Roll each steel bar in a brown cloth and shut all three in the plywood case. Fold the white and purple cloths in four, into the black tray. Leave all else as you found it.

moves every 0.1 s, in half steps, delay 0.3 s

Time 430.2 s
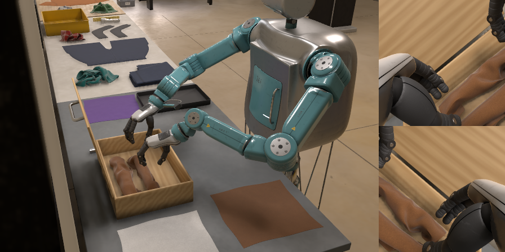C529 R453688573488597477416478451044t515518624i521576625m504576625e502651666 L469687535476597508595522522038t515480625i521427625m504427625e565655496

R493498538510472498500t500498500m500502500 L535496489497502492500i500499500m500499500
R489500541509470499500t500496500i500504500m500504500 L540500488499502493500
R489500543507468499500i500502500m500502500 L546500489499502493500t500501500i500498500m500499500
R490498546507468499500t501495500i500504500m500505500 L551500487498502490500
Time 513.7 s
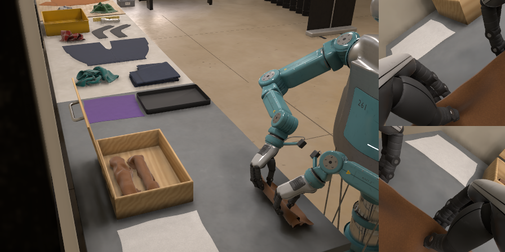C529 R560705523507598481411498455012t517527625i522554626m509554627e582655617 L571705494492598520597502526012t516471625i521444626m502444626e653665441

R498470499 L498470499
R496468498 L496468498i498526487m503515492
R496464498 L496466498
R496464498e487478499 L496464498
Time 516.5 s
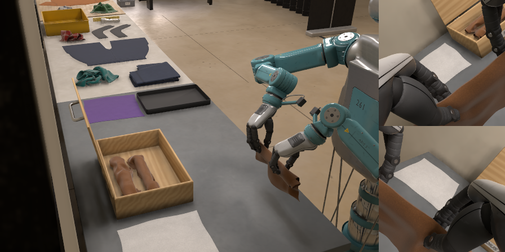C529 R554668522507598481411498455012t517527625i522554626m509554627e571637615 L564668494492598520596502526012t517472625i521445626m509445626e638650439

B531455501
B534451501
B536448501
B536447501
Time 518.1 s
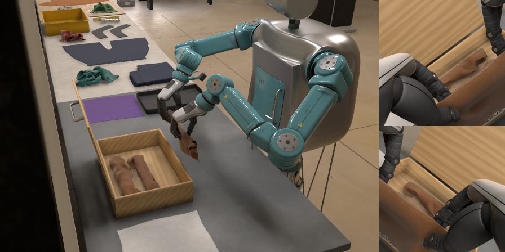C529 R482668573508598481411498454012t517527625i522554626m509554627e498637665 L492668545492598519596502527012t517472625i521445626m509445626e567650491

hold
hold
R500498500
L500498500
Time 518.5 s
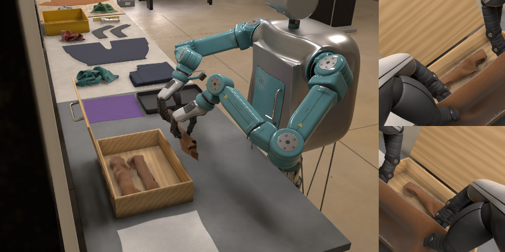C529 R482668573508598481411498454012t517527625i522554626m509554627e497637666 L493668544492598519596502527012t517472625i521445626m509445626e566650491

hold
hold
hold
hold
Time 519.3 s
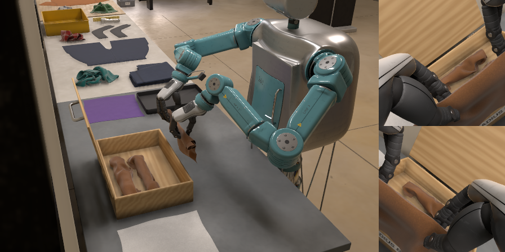C529 R482668573508598481411498454012t517527625i522554626m509554627e497637666 L492668545492598519596502527012t517472625i521445626m509445626e566650492

hold
hold
hold
R476498496 L476500496
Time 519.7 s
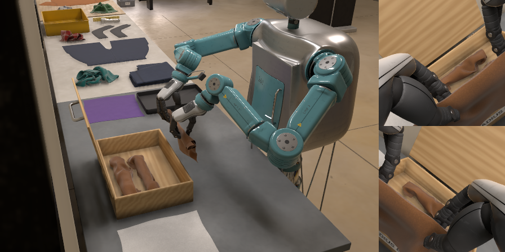C529 R482668573508598481411498454012t517527625i522554626m509554627e497637666 L492668545492598519596502527012t517472625i521445626m509445626e566650492

R449500492 L450500490
R439500490 L440500488
R444502489 L442502489
R449502492 L448502489
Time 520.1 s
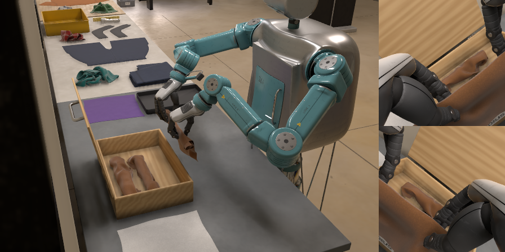C529 R477668572508598481411498454012t517527625i522554626m509554627e497637665 L487668544492598520596502527012t517472625i521445626m509445626e564649493

R454502491499502502500 L452502491499502502500
R458504491 L456504490
R460504492 L460506492
R466504492500500500500 L466506492
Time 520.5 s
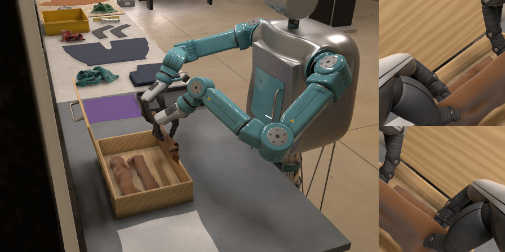C529 R465669570508598481411498454012t517527625i522554626m509554627e496636662 L476669541493598519596502527012t517472625i521445626m509445626e559647497

R473506493 L473506493
R477514493 L477514493
R479522493 L479522493
R481534494e502508490 L481534494
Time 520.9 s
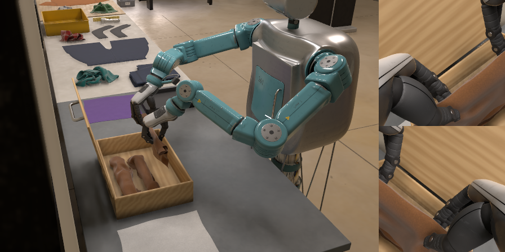C529 R458671568508598481411498455012t517527625i522554626m509554627e496636659 L468671540492598519596502526012t517472625i521445626m509445626e556646500

R483542495e504510491 L483542495
R485548494e506516492 L485548494
R487550495 L487550495
R491548496 L491548496
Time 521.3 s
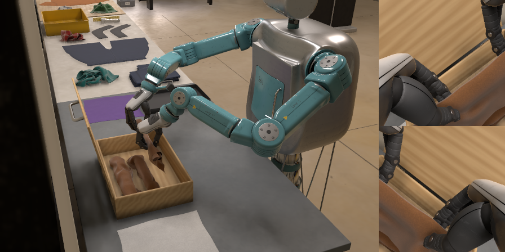C529 R454676567508598481411498455012t517527625i522554626m509554627e496637657 L464676538492598519596502526012t517472625i521445626m509445626e555647501

R494542498 L494542498
R500536500 L500536500501502498500
R502530501501500498500 L502532501
R502526501 L504526502501500498500
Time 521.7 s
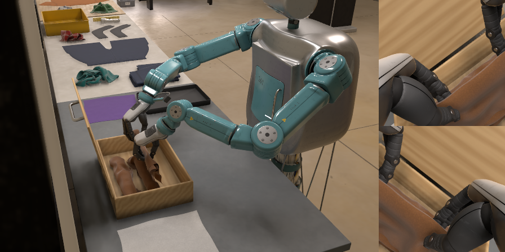C529 R451688566508598481411498455012t517527625i522554626m509554627e498642654 L462688537492598519596502526012t517472625i521445626m509445626e556651504

R506526502 L506526502e504504500
R509524504 L509524504
R515522506 L515522506
R521522507 L521522507
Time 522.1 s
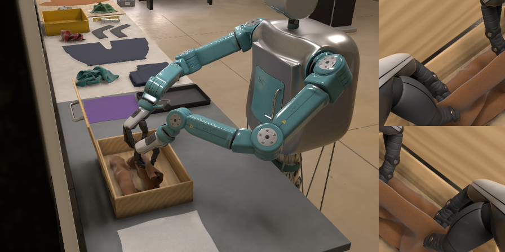C529 R452694566509598481411499455012t517527625i522554626m509554627e499645654 L462695538494598520597501526012t517472625i521445626m509445626e556653505

R525522508 L525522508
R527522509 L525522508
R523520507 L523520507
R517522505501500498500 L517520505
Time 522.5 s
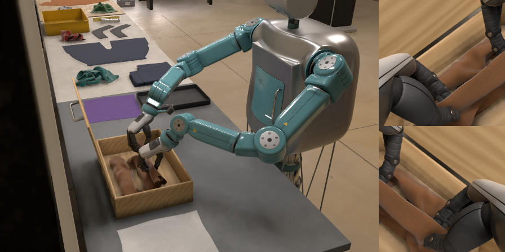C529 R456700568508598481411499455012t517527625i522554626m509554627e501648656 L466700539494598520597501526012t517472625i521445626m509445626e559656504

R514520504 L514520504501500498500
R511520505 L511520505
R511520505 L511520505
R509520504e502504505 L509520504
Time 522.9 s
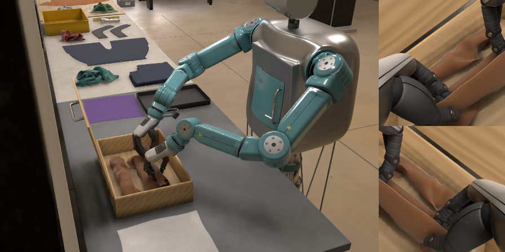C529 R459704569509598481411500455012t517527625i522554626m509554627e502650658 L470704540494598520597501526012t517472625i521445626m509445626e562659504

R508518501 L507520503
R504518502 L506518502
R504518502 L504518502
R504514502
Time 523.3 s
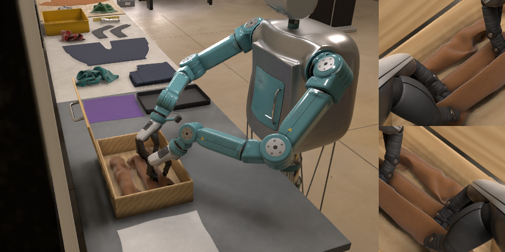C529 R461709570509598482411500455012t517527625i522554626m509554627e503653659 L472709541494598520596500526012t517472625i521445626m509445626e564661504

hold
L500506500
hold
hold
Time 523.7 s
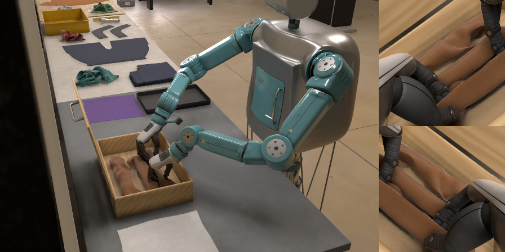C529 R462710570509598481411499455012t517527625i522554626m509554627e504653658 L472711541494598520597501526012t517472625i521445626m509445626e565662505

hold
Rt502538485i497477489m496485492 Lt502461483i498523489m496514493
R502508501t501527492i498487494m496491494 L500504500t500473492i499513495m496508496
R504506502t499513498i499501499m497502498 L500502500t498488497i500501498m497500498
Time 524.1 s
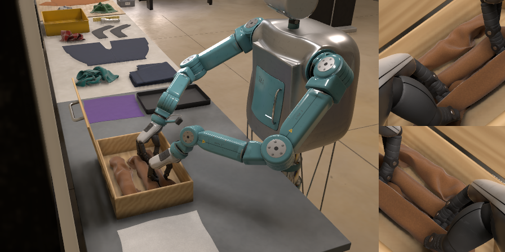C529 R462710570509598481411499455012t517527625i522554626m509554627e504653658 L472711541494598520597500526012t517472625i521445626m509445626e565662505

R504504502t499509499i500504499m499504499 Lt498493499i500497499m498497499
Rt500506499i501507499m499507499 L503500499t498495498i500495499m499494499
Rt499507499i500503499m499503499 Lt498494498m499496499
R502500501t499503499i500505499m499506498 Lt499497498i499495499m498494499
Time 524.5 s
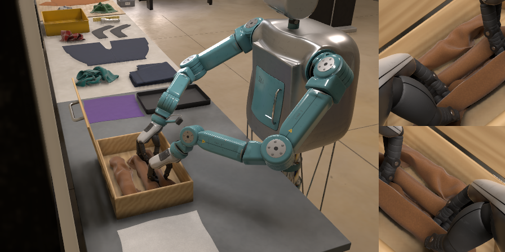C529 R462710570509598481411500455015t515528625i521557626m505557626e504653658 L472711541494598520597500526015t516472625i521442626m506443626e565662505

R502498501t499503498 L500498500t499499499i499496499m498495500
R501498503t499499498i500506499m500506499 L502498501t499502499i499494499m499495500
R502498501t500497499i500503500m500502501 L504498502t500505500i500496500
R504498502t500493501i500503501m500502501 L504500502t500506501i501498501m501498501
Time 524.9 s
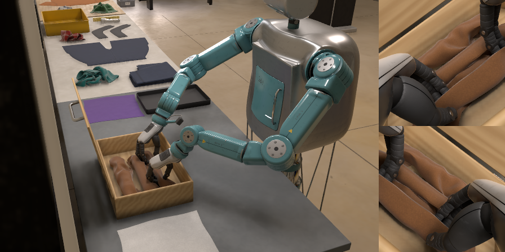C529 R463710570509598482411500455018t515532625i521564625m504564625e504653659 L473711541494598520597500526018t515469624i521436625m504436625e565662505

R504500502t500493501i500502501m500503501 L504500502t501506501i501498501m501497501
R502500501t500494501i500502500 Lt500505501i500498501
R502498501 L502498501i500498500m500497500
R502494501i500501500 L502494501t500502500
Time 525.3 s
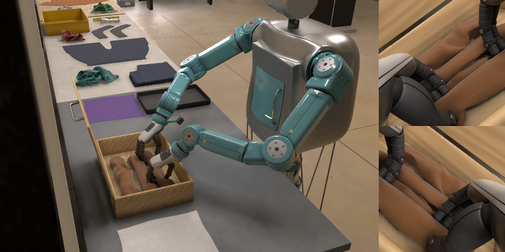C529 R463710570509598482411500455026t515528624i521569625m504568625e504653659 L474711542494598520597500526027t515473624i521431625m504432625e565662504

R500492500t501498500i500501500m500501500 L500490500
R500486500 L500486500
R500482500t500499500i500501500 L500482500
R500476500 L500474500
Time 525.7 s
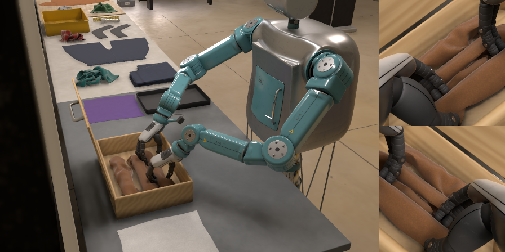C529 R463709570509598481411500455033t515523625i521571625m504571626e504653660 L474709542494598520597500526034t515477624i521429625m504429625e566662504

R500472500m500501500 L498470499t500501500i500499500
R500466500 L498466499e494484489
R498462499 L500462500
R498458499 L500456500
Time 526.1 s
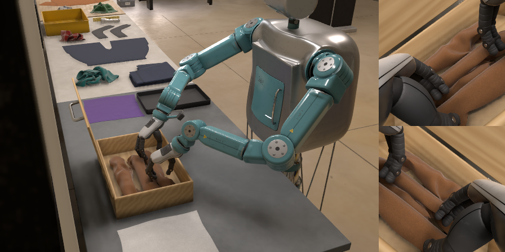C529 R463704570509598481411500455034t515522625i521571625m504571626e503651661 L474704542494598520597500526034t515478624i521429625m504429625e565661503

R500456500t500499500i500501500 L500456500m500499500
R498452499e488474504 L498452499
R498454499 L498454499
R498472499 L498470499
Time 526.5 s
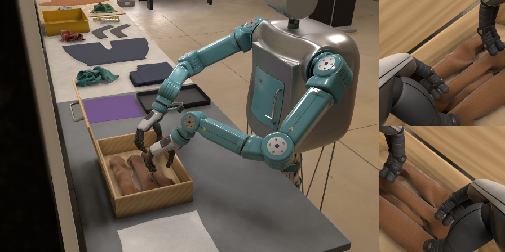C529 R463697570509598481411500455035t515522625i521571625m504572626e502649661 L474697542494598520597500526035t515478624i521428625m504428625e564658501

hold
hold
hold
hold
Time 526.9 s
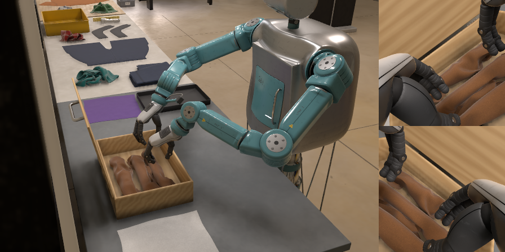C529 R463689570509598482411500455036t515521625i521572625m504572626e500645661 L474689541494598520597500526036t515478624i521428625m504428626e562655500

R500480504501504507500t500499500i500501500m500501500 L503470499496500500500
R498460510502506512500t500498500i500502500m500502500 L503444497492500499500
R497448512503508514500 L507442494490500498500
R495446513505508515500t500498500i500502500m500502500 L511458489490500498500
R488440512502508516500t500498500m500502500 L515474474490498498500
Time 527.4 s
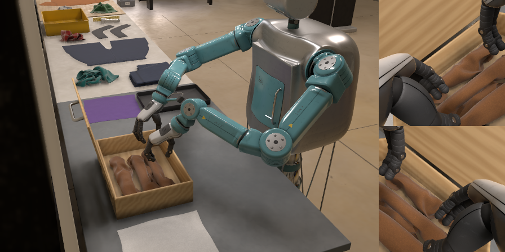C529 R463685571504598482410496457038t515521625i521573625m504573626e499644662 L474683541494598517597501526036t515478624i521428625m504428626e560653499

R484434513500508520500i500502500 L523484462491496496500
R475430513500506522500t500498500m500502500e490468509 L533492442491494496500e528486460
R466426514500506522500i500502500 L542494426493496497500
R459424511500506520500t500497500i500502500m500502500 L546496415493496497500
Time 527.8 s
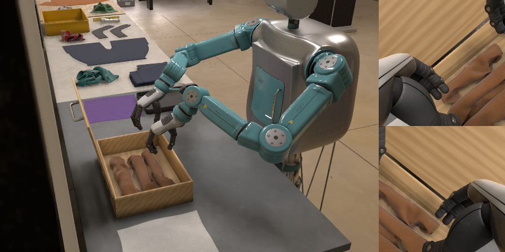C529 R460674574493598483408487462041t515519624i521575625m504575626e498641663 L477677537496599511596501527036t515478624i521428625m504428626e560650498

R455424509500506520500 L547496414492496494500
R449426507500506522500t501497500i500502500m501503499 L544498421492494494500
R446430504500506522500 L538500429491496496500
R442432499498504521500e491468490 L534502439494498498500
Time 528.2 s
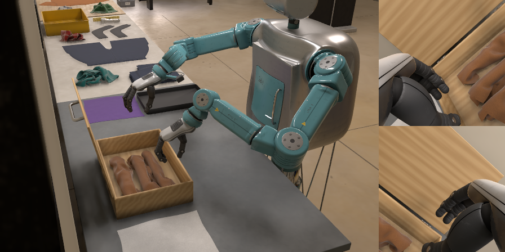C529 R452658576477596484410473466046t515517624i522577625m504577626e496634664 L486676521497600505595501530036t515478624i521428625m504428626e568647488

R434432496496504520500e493468491 L529502447
R426436495495502522500 L526506453
R420440490495502522500 L525508456
R420452488496502520500 L523512460
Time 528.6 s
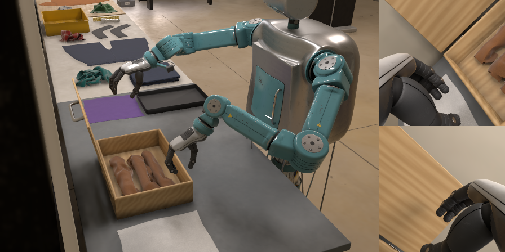C529 R438641577461591484414458470050t515514624i522579625m505580625e494626662 L495676505500600500595500533036t515478624i521428625m504428626e581645479

R424464485496500520500 L522514464
R426480484496500514500 L518516468
R429490483 L515516474
R432494480 L510510482
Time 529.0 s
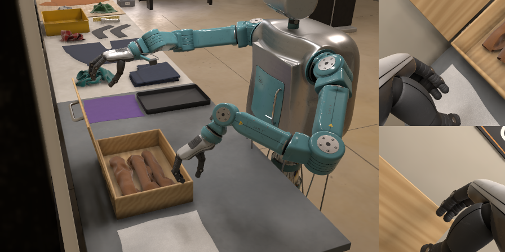C529 R422631574449584482420446472050t515514624i522579625m505580625e493623657 L499678497500600500595500533036t515478624i521428625m504428626e587644476

R437496480
R450498485 L500502500
R467502491
R483506495
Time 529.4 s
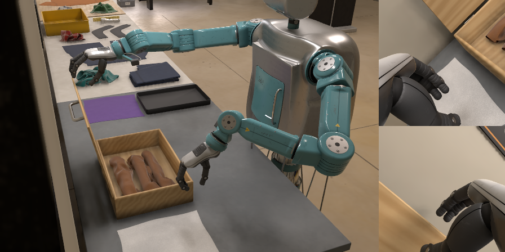C529 R407628571446582481422443473050t515514624i522579625m505580625e493620647 L502680493500600500595500533036t515478624i521428625m504428626e593643474

R494514498
R502526501e499510508
R504536502e499514513
R506544502
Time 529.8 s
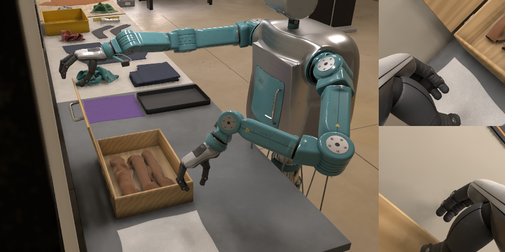C529 R401629569446582481423443473050t515514624i522579625m505580625e494617638 L502681493500600500595500533036t515478624i521428625m504428626e593643474

R507548503
R506532502
hold
hold
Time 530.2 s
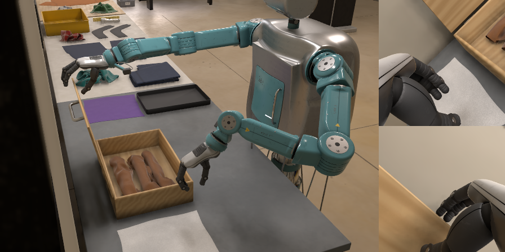C529 R402638569446582481423443473050t515514624i522579625m505580625e494622641 L502680493500600500595500533036t515478624i521428625m504428626e593643474

R506498502499500502500
R511498505
R515496506500500504500
R519496506500500506500
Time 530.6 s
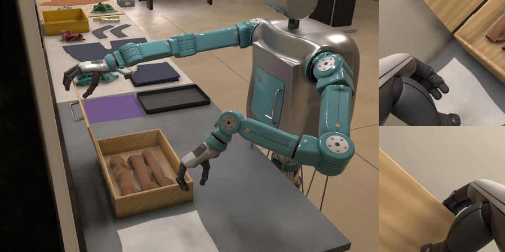C529 R403639569446582481423442473050t515514624i522579625m505580625e494623641 L502680493500600500595500533036t515478624i521428625m504428626e593643474

R525496508497500507500
R528494510496500509500
R532494511495500511500
R536494513495500511500i499500500
